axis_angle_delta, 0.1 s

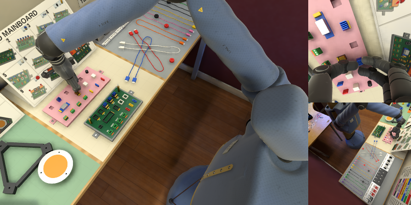R 855 35 762, -2 -11 -99, 93 -37 2, 2, tips 0 -15 159, 15 14 161, -15 6 158. Base. Camera 233 352 1618, 27 -44 -85, -83 -56 3

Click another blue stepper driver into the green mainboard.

position: -0.3 0.0 1.3; rotation: 0.01 0.02 -1.00 3.5; gripper: 0.0; thumb: 0.0 0.5 -0.3; index: 0.0 -0.8 -0.3; middle: 0.0 0.0 0.0
base: 0.0 0.0 0.0
